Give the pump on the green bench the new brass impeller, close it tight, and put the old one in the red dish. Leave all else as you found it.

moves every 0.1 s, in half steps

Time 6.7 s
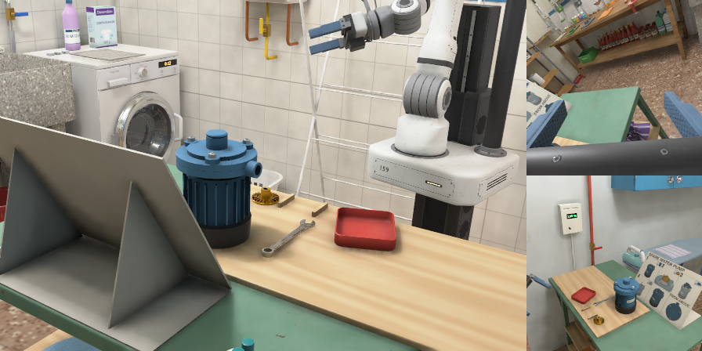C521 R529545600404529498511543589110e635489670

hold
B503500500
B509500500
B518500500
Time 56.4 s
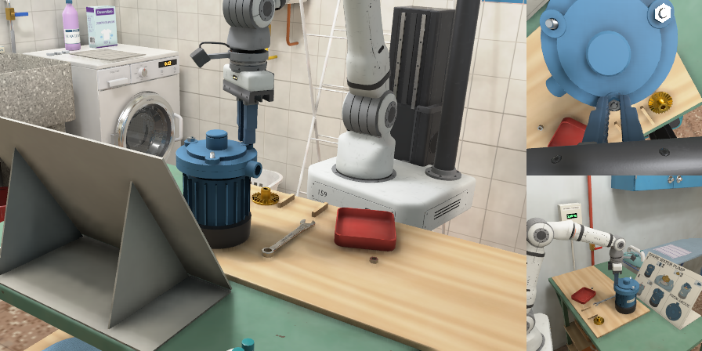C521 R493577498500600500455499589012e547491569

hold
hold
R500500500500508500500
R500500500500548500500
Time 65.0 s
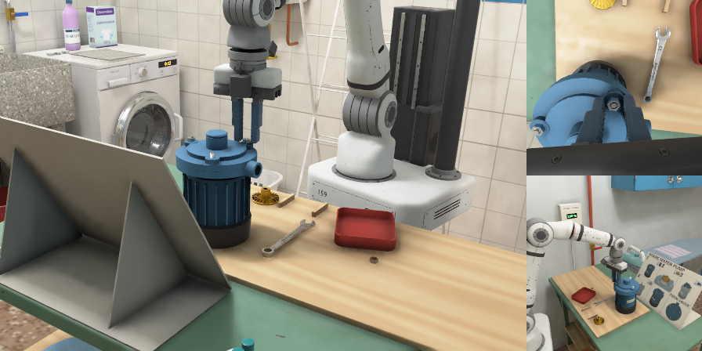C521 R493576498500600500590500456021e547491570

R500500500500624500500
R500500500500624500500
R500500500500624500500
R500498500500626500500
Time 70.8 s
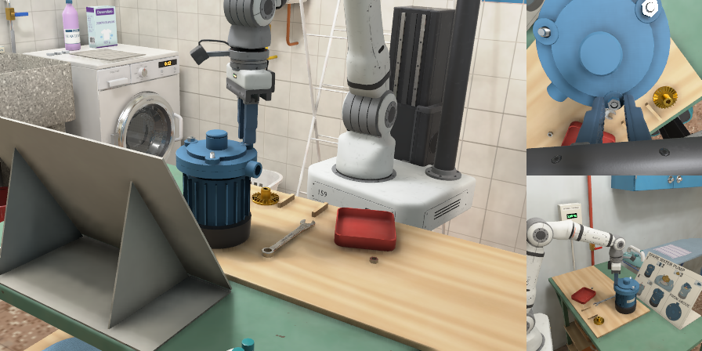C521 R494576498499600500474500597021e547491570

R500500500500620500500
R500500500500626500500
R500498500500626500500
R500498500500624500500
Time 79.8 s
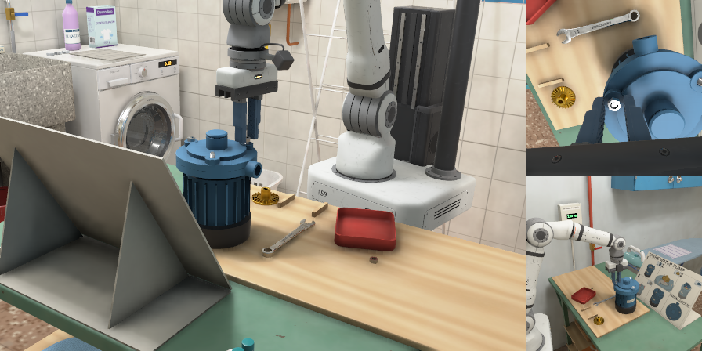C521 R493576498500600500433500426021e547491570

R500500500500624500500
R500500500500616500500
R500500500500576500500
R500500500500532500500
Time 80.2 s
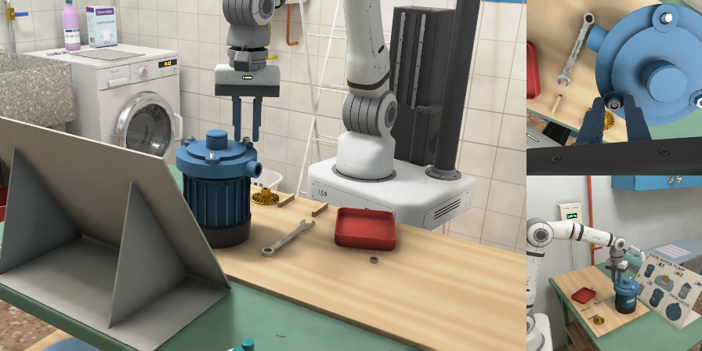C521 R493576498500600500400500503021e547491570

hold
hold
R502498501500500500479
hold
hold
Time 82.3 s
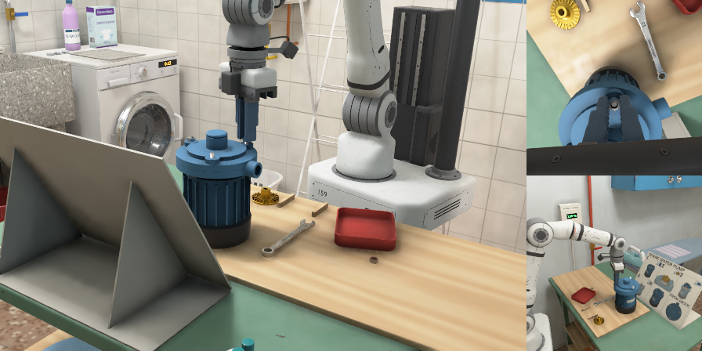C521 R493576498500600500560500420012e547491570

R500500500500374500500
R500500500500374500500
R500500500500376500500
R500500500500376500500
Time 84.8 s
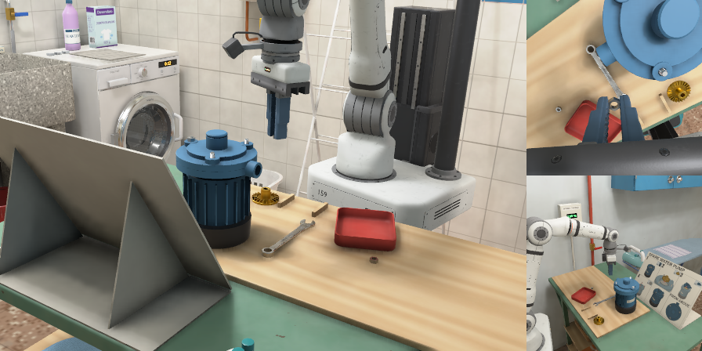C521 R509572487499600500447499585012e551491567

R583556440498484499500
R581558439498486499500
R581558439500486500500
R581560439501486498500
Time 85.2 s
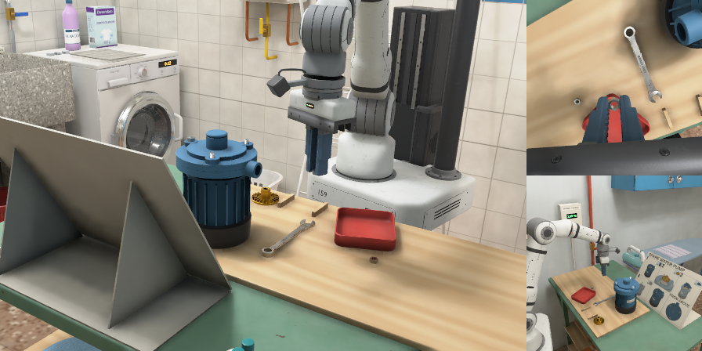C521 R526584474499600500438499579012e554494559

R581560439498484499500
R578562439498486499500
R577562441498488499500
R576566442500488500500
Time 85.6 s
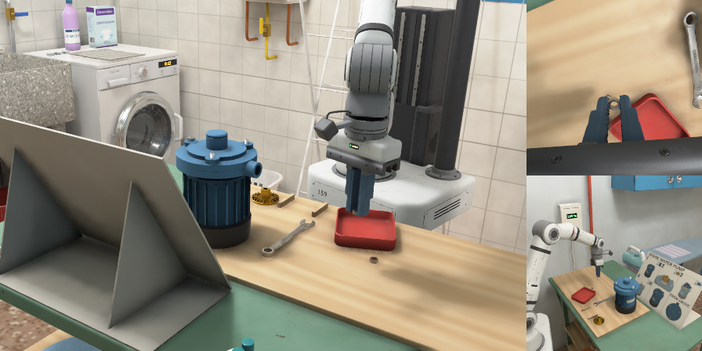C521 R542597462500600500431500572012e557499547

R572572445500490500500
R565578452498492499500
R540580469498498499500
R518576488498502499500
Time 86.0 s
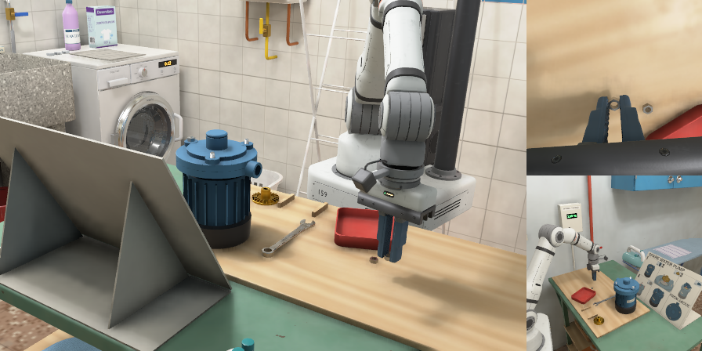C521 R552611454500600500428499569012e561507535

R504558498
R500538500500502500500
R499518502
R499506502
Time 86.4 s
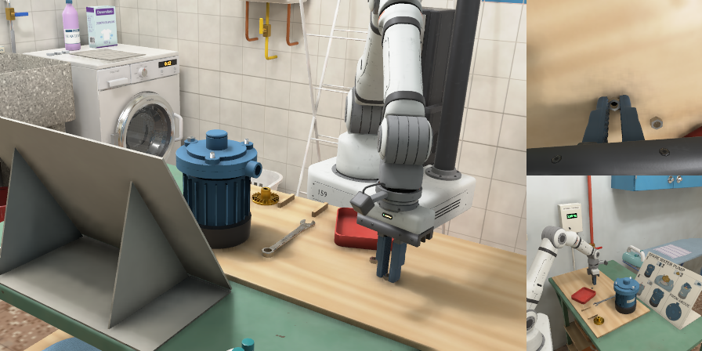C521 R553619454500600500429500571012e561510531

hold
hold
R500500500500500500510
R500500500500500500509
hold
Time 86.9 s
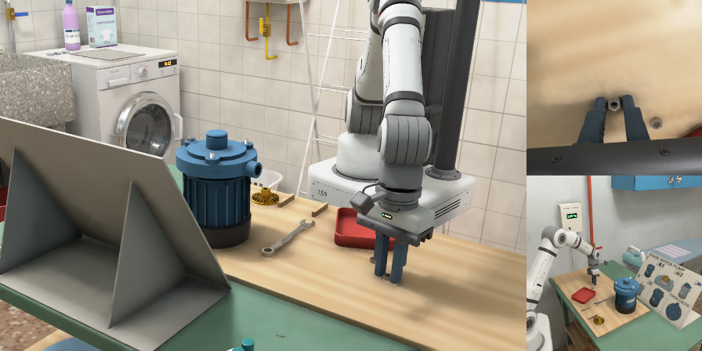C521 R553620454500600500429500571022e561510532

hold
R500496500
R500478500500504500500
R500458500500512500500
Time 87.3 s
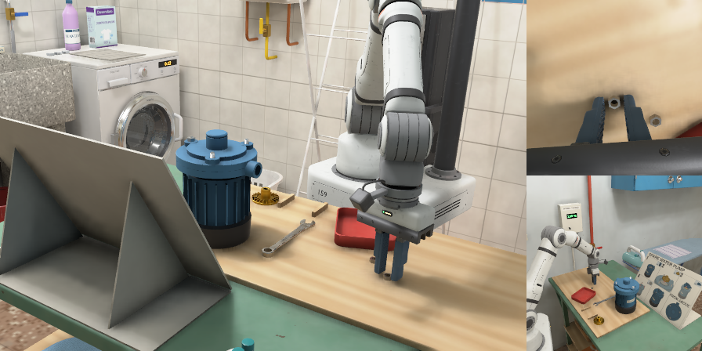C521 R553617454500600500430500572021e561509532

R500434500500542500500
R496424502500576500500
R482418510500598500500
R466422518500606500500
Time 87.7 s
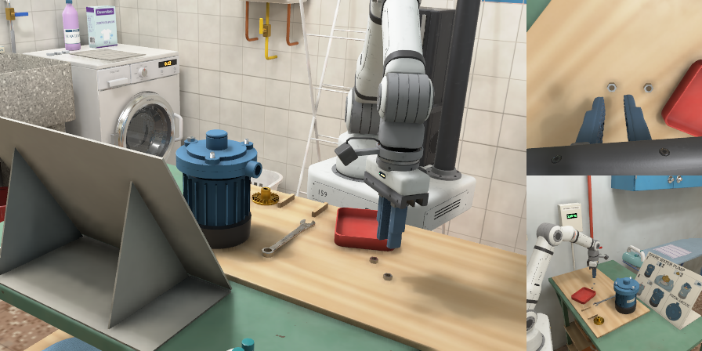C521 R551602455500600500476500597021e561505538

R450430529500610500500
R438438536502614501500
R430444540502614501500
R426448540500616500500
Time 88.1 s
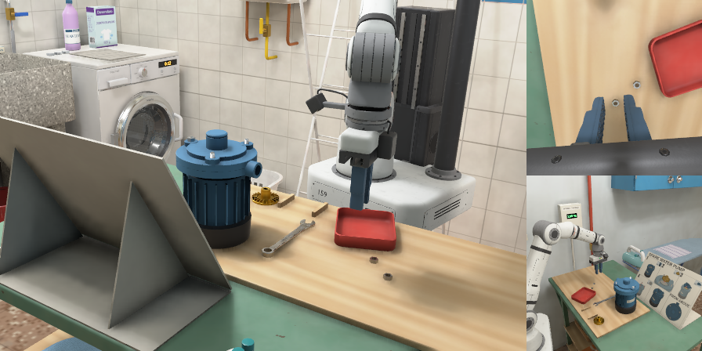C521 R538589462500600500552500585021e558499547

R425452541500616500500
R425454541502616501500
R425456541502616501500
R424456543502618501500
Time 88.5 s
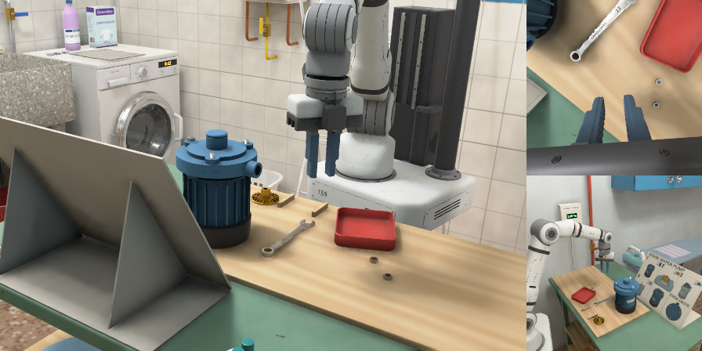C521 R522580471500600500598500520021e553496554

R424456543500618500500
R424458543500618500500
R424458543500616500500
R422456542502616501500
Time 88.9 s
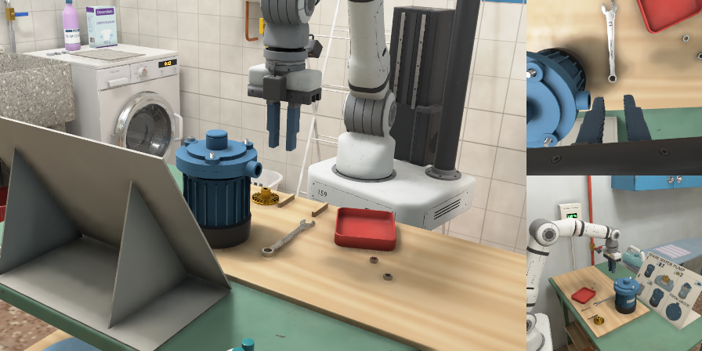C521 R507571479500600499581499442021e549494560

R424456543502618501500
R424458543500618500500
R424460543500618500500
R422460542500618500500
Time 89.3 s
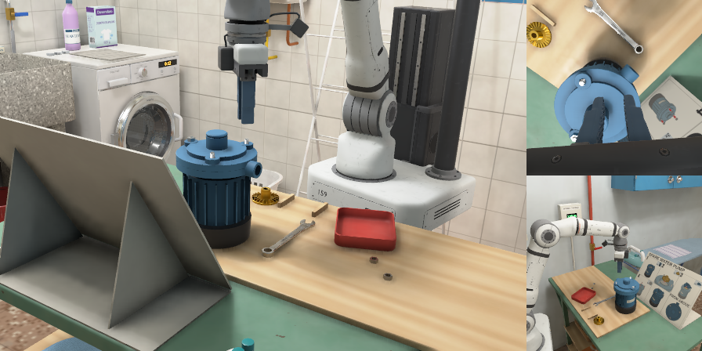C521 R491563488500600499512499401021e545494563

R419462543502618501500
R418466544502618501500
R423478545500618500500
R430494540500616500500
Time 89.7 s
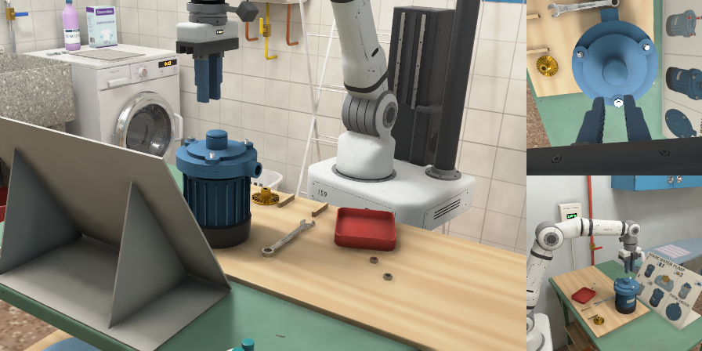C521 R475557496500600499435500424021e539495565

R446522531500610500500
R462546521502606501500
R482554510502602501500
R495546504502594501500
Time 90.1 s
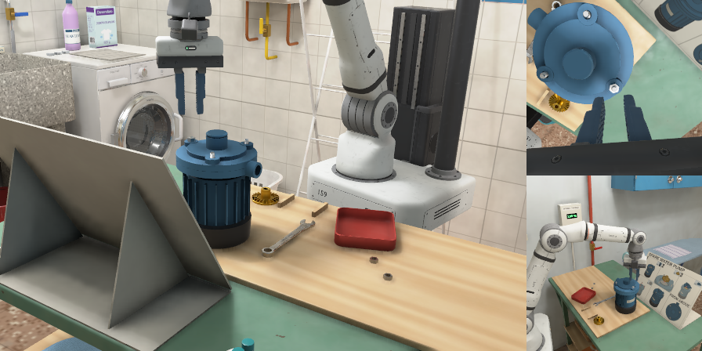C521 R468565500500600500401500487021e534497565

R502526501500562500500
hold
R500500500
hold
hold
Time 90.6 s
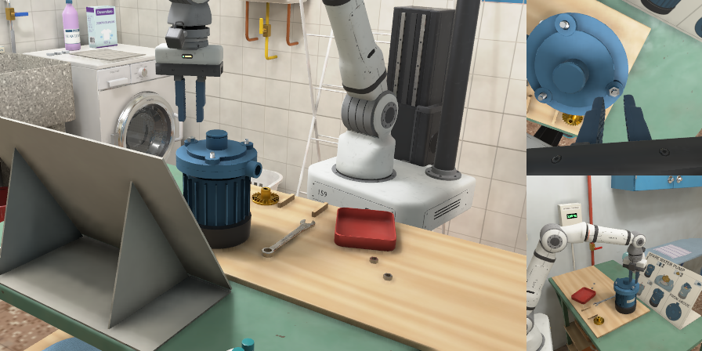C521 R468568500500600500400500506021e534497564

R500520500
R501540498
R499548497
R498536499
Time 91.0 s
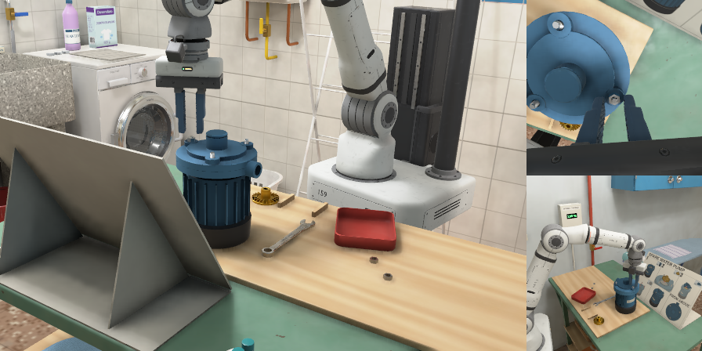C521 R468574500500600500400500505021e533497563

R501520503
hold
hold
hold
R500500500500500500479
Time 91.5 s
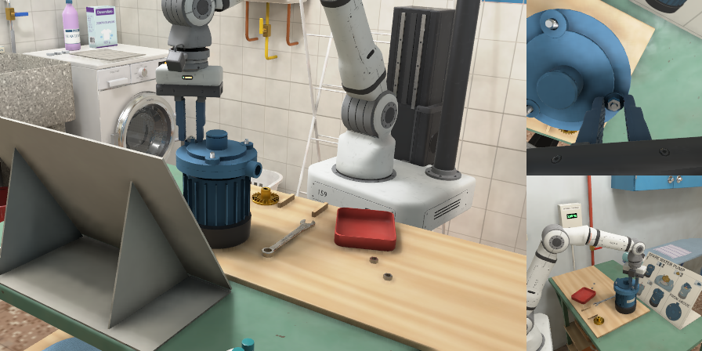C521 R468577500500600500400500505021e533498563

hold
hold
hold
hold
hold
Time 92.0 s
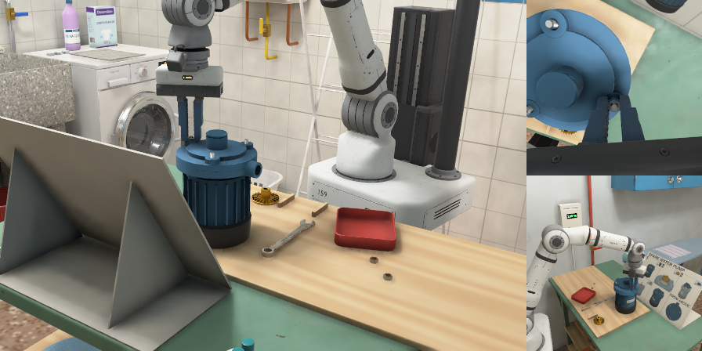C521 R468577500500600500400500505012e533498563

R500498500500474500500
R500498500500428500500
R500498500500390500500
R500498500500376500500
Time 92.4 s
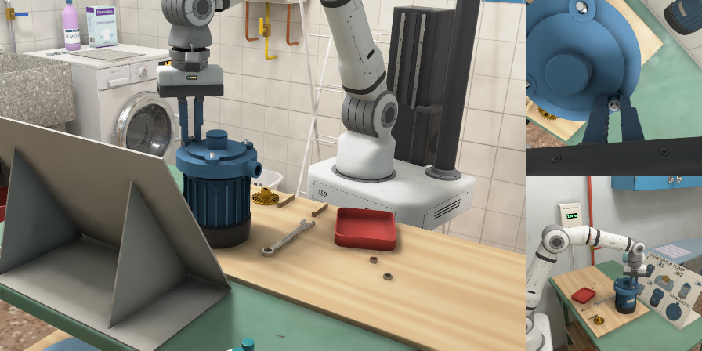C521 R468577500500600500407500464012e533498563

R500498500498376499500
R500498500498376499500
R500498500498376499500
R500498500499374502500
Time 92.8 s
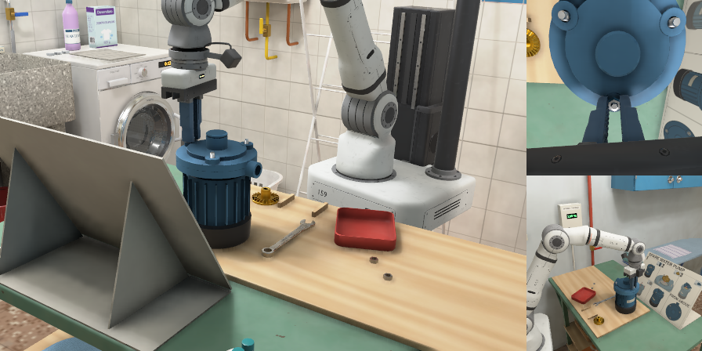C521 R468577500500600500467500405012e533498563

R500498500499374502500
R500498500500374500500
R500498500500376500500
R500498500500376500500
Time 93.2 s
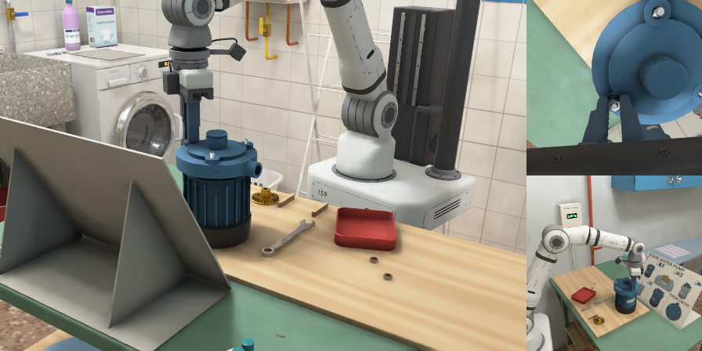C521 R468577500500600500542500409012e533498563

R500498500500374500500
R500498500500374500500
R500498500500374500500
R500498500498376499500
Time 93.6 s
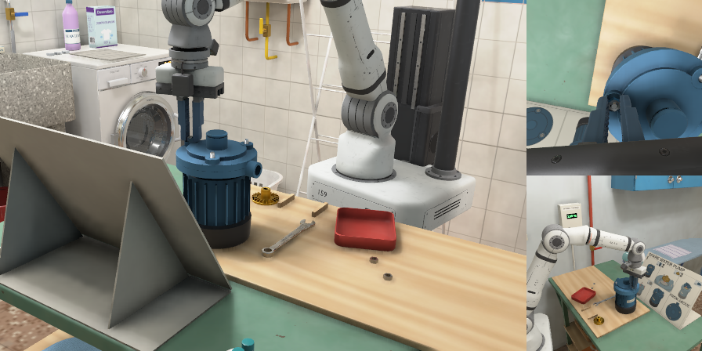C521 R468577500500600500599500485012e533498563

R500498500498376499500
R500498500500376500500
R500498500500374500500
R500498500500374500500
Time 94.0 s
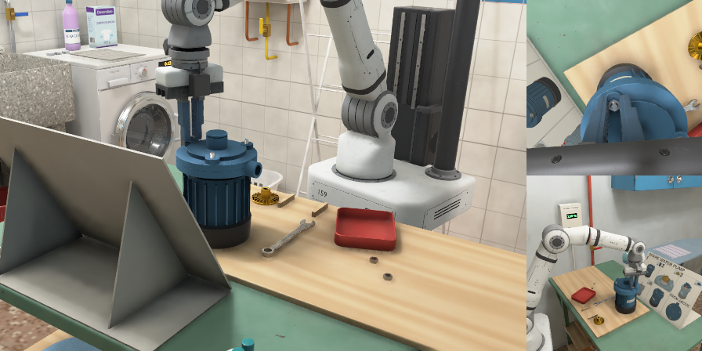C521 R468577500500600500582500557012e533498563

R500498500500374500500
R500498500498376499500
R500498500498376499500
R500498500498374499500
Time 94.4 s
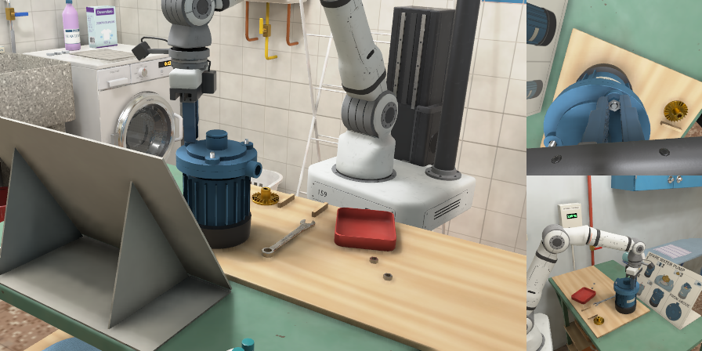C521 R468577500500600501498499600012e533498563

R500500500499400502500
R500500500499448502500
hold
R500500500500498500500
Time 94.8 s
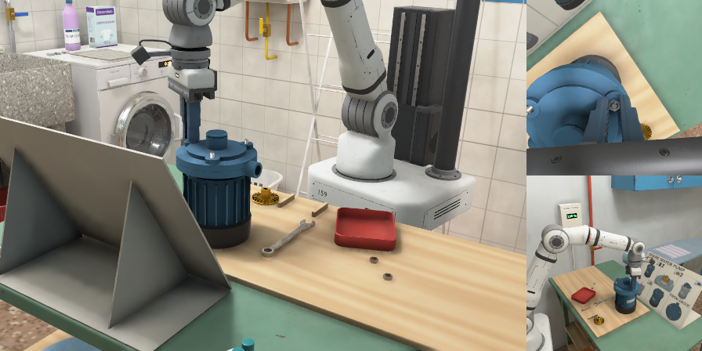C521 R468577500499600500455499589012e533498563

hold
hold
R500500500500500500510
R500500500500500500509
hold
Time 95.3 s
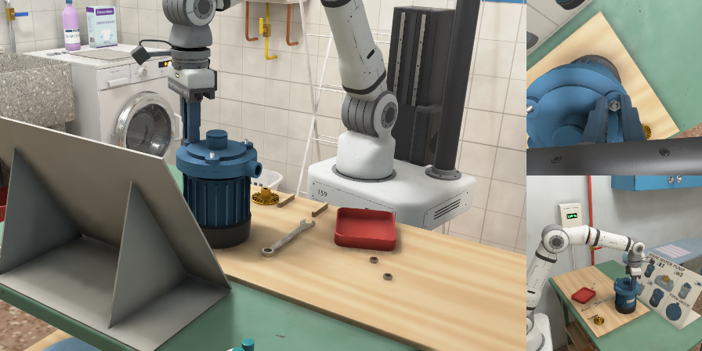C521 R468577500499600500454499589018e533498563

hold
R500498500500508500500
R500498500500548500500
R500498500500594500500
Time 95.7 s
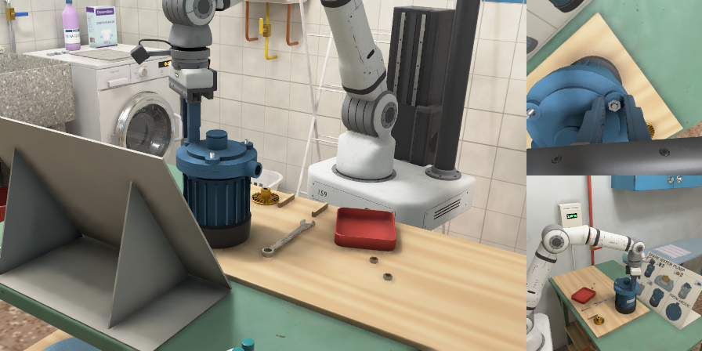C521 R468576500499600500465499594021e533498563

R502500501500620500500
R502500501500624500500
R500500500500624500500
R500500500500626500500
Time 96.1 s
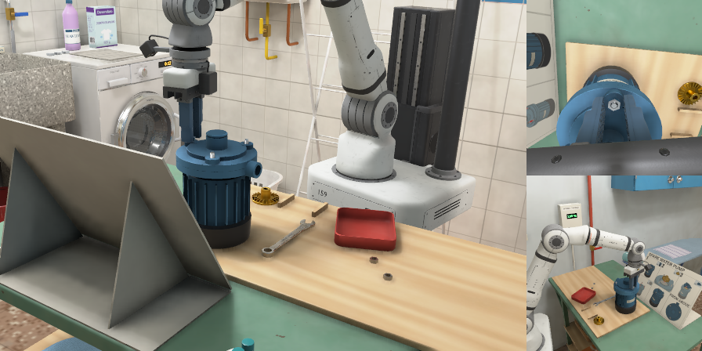C521 R468576500500600500547500588021e533498563

R500500500500626500500
R502500501500626500500
R500498500500624500500
R500498500500624500500
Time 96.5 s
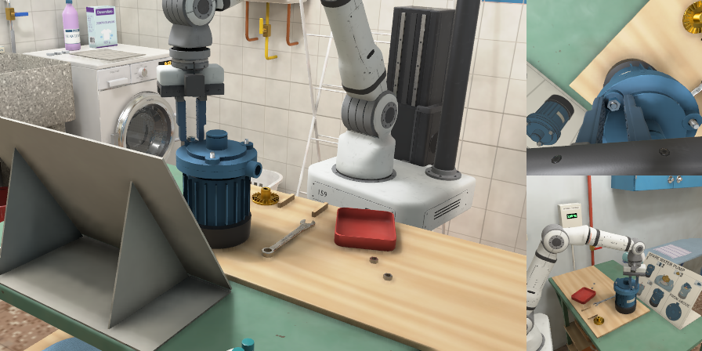C521 R468576500500600500598500520021e533498563

R500500500500626500500
R500500500500626500500
R500500500501626498500
R500500500501624498500
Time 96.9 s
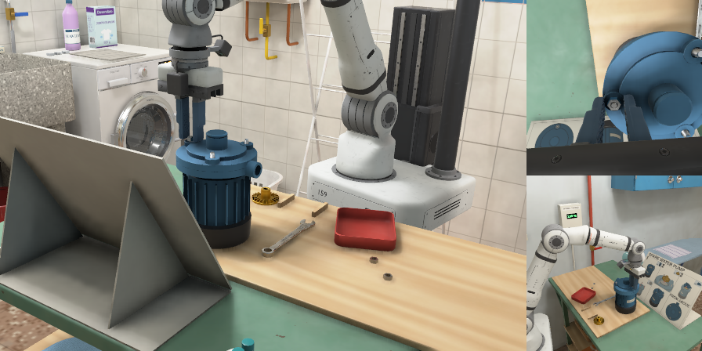C521 R468576500500600500585500447021e533498563

R500500500500624500500
R500498500500624500500
R502498501500626500500
R500500500500626500500
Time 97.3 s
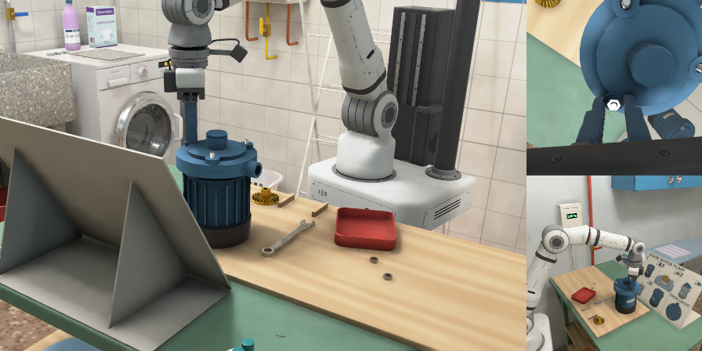C521 R468576500500600500503500400021e533498563

R500500500500626500500
R500500500500624500500
R500500500500624500500
R500500500500624500500
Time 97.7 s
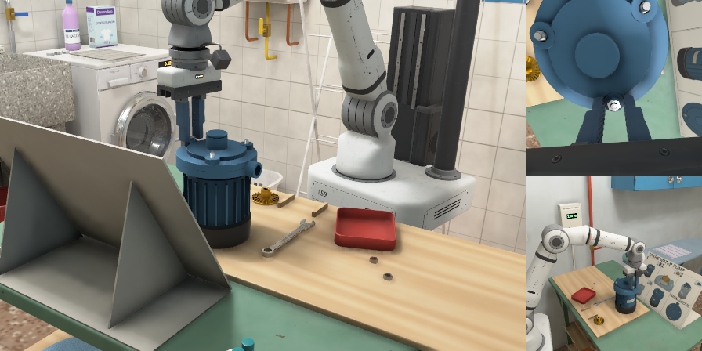C521 R468577500500600500433500426021e533498563

R502498501500626500500
R502500501500618500500
R500500500500578500500
hold
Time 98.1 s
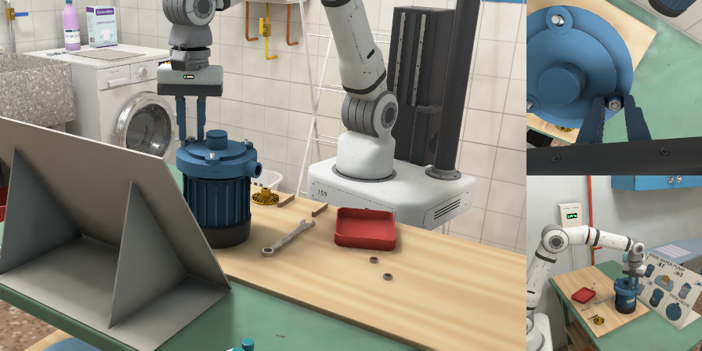C521 R468577500500600499400500499021e533497564

hold
hold
R500498500500500500479
hold
hold
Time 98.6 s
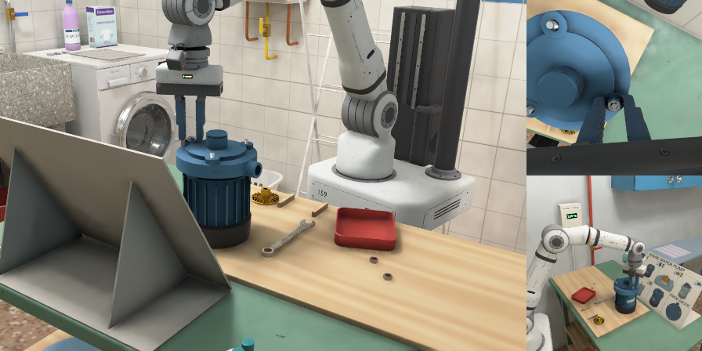C521 R468576500500600499400500506016e533498563

R502500501
hold
hold
R500500500500492500500
R500500500500452500500
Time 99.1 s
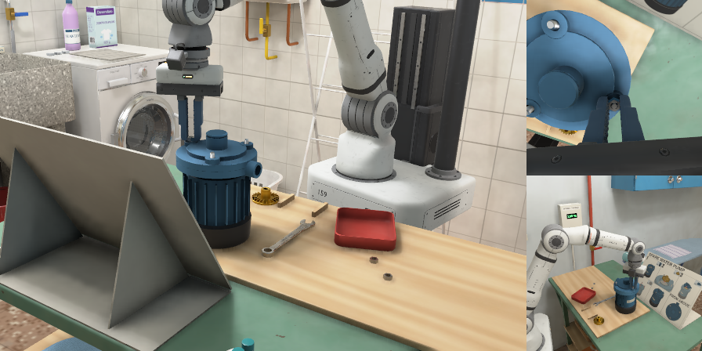C521 R468576500500600499400500505012e533497564

R500500500500406500500
R500500500500380500500
R500500500500376500500
R500500500500376500500
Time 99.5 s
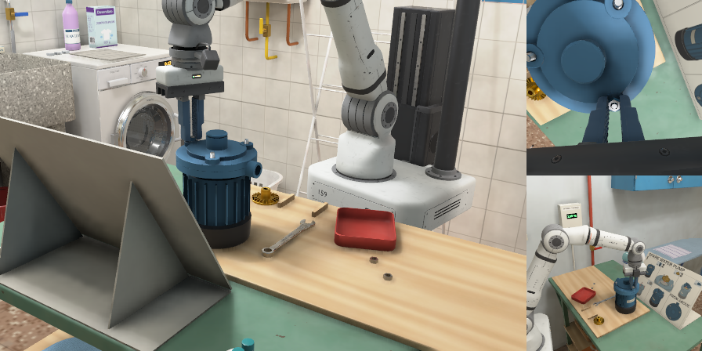C521 R468576500500600500417500445012e533498563

R500500500500374500500
R500500500500374500500
R500500500500374500500
R500500500500376500500
